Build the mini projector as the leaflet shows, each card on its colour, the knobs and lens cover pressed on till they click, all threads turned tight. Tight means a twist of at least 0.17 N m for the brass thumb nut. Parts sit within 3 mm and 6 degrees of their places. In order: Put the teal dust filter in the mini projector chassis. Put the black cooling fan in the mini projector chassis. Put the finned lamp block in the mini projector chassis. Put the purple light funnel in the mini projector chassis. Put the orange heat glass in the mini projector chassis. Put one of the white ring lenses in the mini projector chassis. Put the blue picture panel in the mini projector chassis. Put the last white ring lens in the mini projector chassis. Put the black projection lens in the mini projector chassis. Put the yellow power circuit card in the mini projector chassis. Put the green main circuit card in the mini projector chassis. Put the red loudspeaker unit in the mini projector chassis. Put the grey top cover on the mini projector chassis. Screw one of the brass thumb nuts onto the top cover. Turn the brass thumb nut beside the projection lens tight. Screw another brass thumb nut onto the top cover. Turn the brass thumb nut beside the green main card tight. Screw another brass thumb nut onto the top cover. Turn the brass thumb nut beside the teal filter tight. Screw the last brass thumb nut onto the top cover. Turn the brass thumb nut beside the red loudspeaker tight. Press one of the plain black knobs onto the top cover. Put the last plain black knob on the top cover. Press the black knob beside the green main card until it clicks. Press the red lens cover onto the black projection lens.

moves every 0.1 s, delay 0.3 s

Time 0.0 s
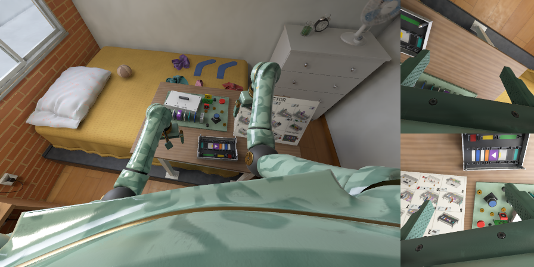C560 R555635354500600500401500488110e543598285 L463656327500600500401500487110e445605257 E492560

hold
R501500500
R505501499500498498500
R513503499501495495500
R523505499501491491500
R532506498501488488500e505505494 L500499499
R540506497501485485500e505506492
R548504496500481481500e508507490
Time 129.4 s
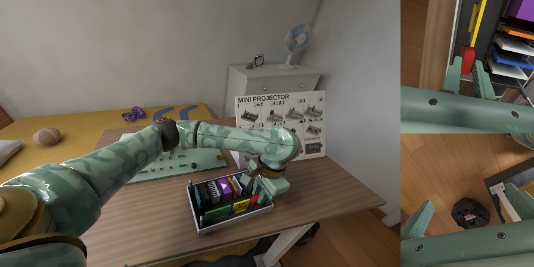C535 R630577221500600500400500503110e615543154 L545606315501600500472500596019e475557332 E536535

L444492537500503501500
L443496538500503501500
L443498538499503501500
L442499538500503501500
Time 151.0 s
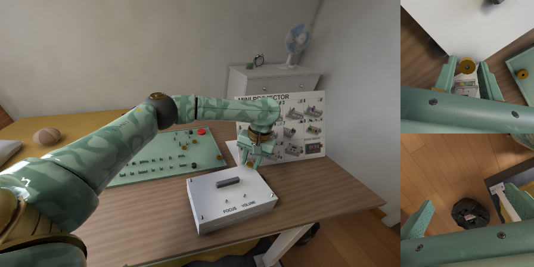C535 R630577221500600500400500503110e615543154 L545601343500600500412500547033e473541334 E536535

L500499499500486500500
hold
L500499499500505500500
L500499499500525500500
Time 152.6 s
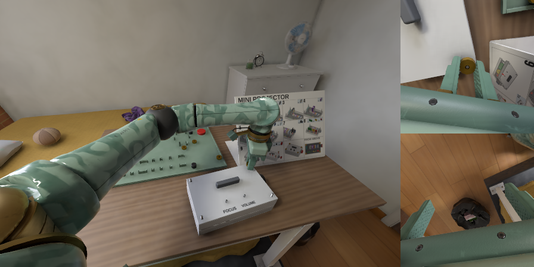C535 R630577221500600500400500503110e615543154 L545601343500600500528500596022e473549334 E536535

L500500500500562500500
L500500500500562500500
L500500500500562500500
L500500500500561500500
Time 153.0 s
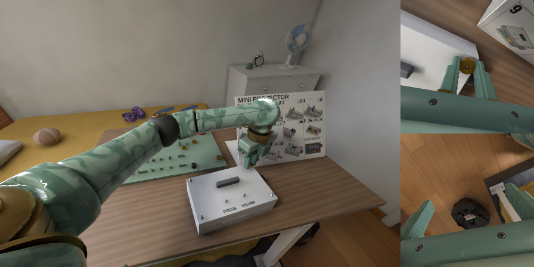C535 R630577221500600500400500503110e615543154 L545601343500600500592500539022e474554333 E536535

L500500500500561500500
L500500500500562499500
L500500500500562499500e504516494
L500500500500561500500
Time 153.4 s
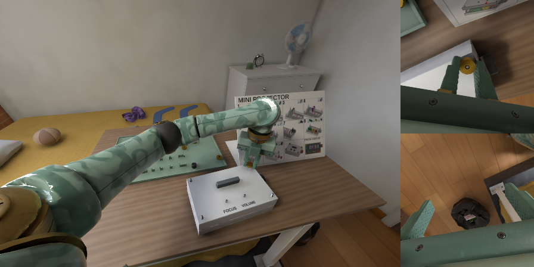C535 R630577221500600500400500503110e615543154 L545601343499600500588500452022e475559331 E536535

L500500499500557500500
L501500499500537499500
L501500499500515499500
hold
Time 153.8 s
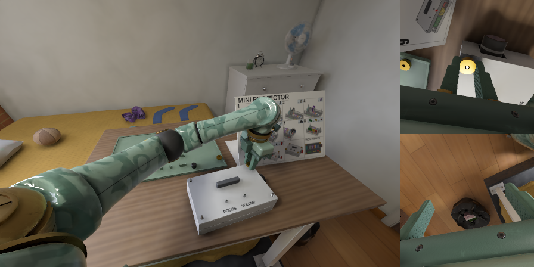C535 R630577221500600500400500503110e615543154 L545601343499600500519500402022e476565329 E536535

hold
L500499499500476500511
L500499499500452500500
L500499500500441500500e496490505
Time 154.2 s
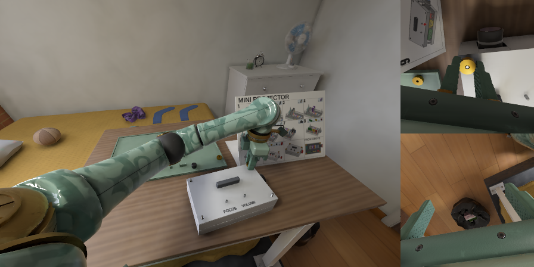C535 R630577221500600500400500503110e616543154 L545601343500600500496500400022e477567328 E536535

L500500500500440500500
L500500500500441500500
L500499500500440500500
L499499500500440500500
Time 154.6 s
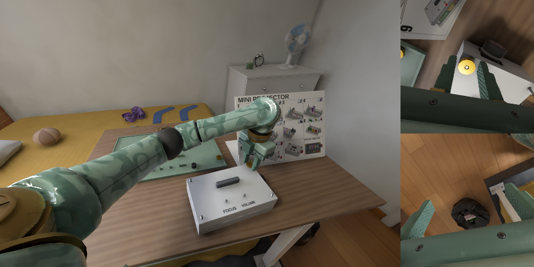C535 R630577221500600500400500503110e615543154 L545601343499600500557500418033e476563330 E536535

L499499500500440500500
L499499499500441500500
L500499499500441500500
L500499500500441500500
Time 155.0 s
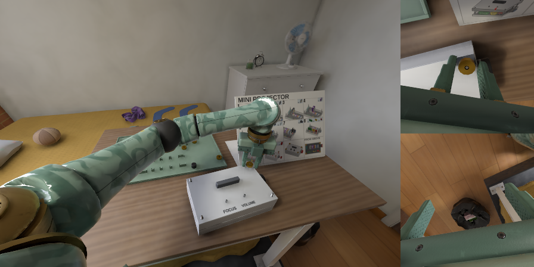C535 R630577221500600500400500503110e615543154 L545601343499600500600501491033e475558332 E536535

L500499500500440500500
L499499500500440500500
L499499499500441500500
L500499499500441500500e499491501
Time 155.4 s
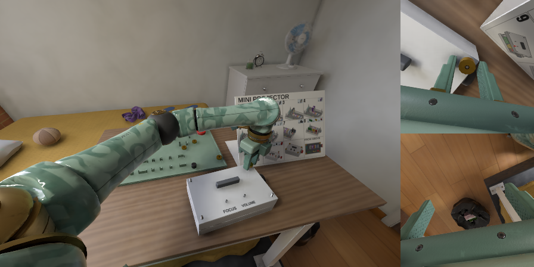C535 R630577221500600500400500503110e615543154 L545601343500600500572500570033e474552333 E536535

L500500499500441500500
L500500500500440500500
L499499500500441500500
L499499500500441500500
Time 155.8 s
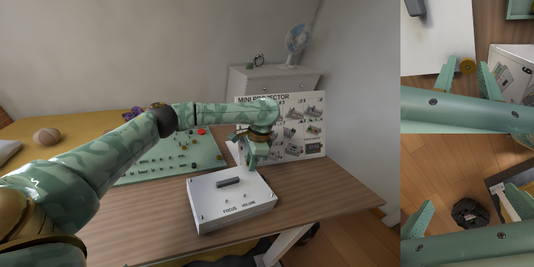C535 R630577221500600500400500503110e615543154 L545601342500600500494500600033e473547334 E536535

L499499500500440500500
L500499500500441500500
L500499499500440499500
L500499499500440499500
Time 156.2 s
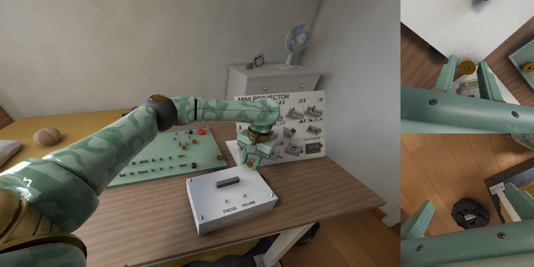C535 R630577221500600500400500503110e615543154 L545601343500600500420500560033e473542334 E536535

L499499500500445500467
L500499500500465500500
L500499500500486500500
hold
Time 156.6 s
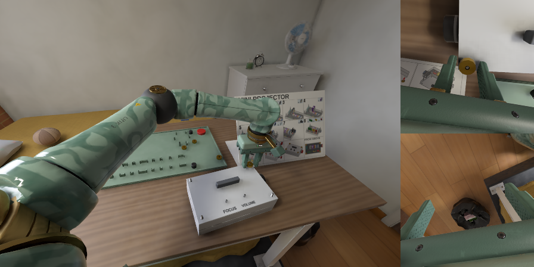C535 R630577221500600500400500503110e615543154 L545601343500600500402500479033e474537334 E536535

L500499500500504500500
L500499500500525500500
L500499500500548500500
L500499500500560500500
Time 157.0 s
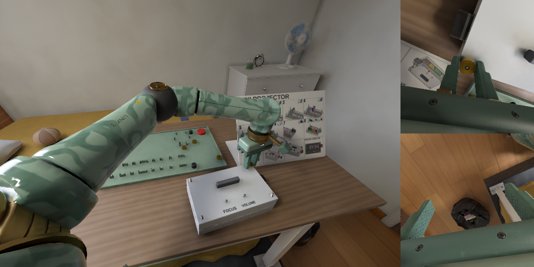C535 R630577221500600500400500503110e615543154 L545601343500600500409500458023e474535334 E536535

L500499500500562500500
L500499499500562500500
L500499499500562500500
L500499499500562500500
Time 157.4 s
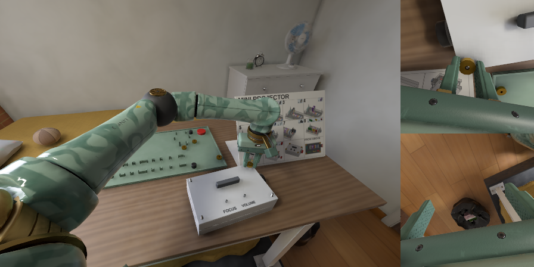C535 R630577221500600500400500503110e615543154 L545601343500600500403500524023e473539334 E536535

L500499499500562500500
L500499499500562500500
L500499499500562500500
L500499499500562500500
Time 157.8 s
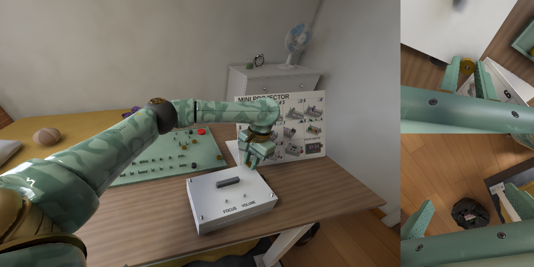C535 R630577221500600500400500503110e615543154 L545601342500600500458500591023e473545334 E536535

L500499499500562500500
L500499499500562500500
L500499499500562500500
L500499499500561500500
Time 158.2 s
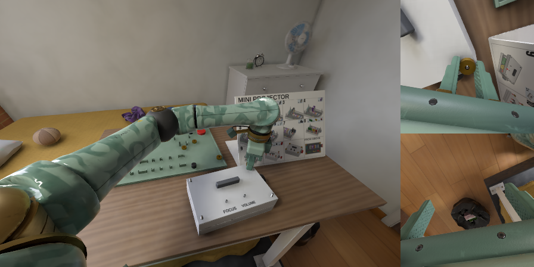C535 R630577221500600500400500503110e615543154 L545601342500600500545500589023e473550334 E536535

L500500499500561500500
L500500499500562500500
L500500499500562500500
L500500499499562500500
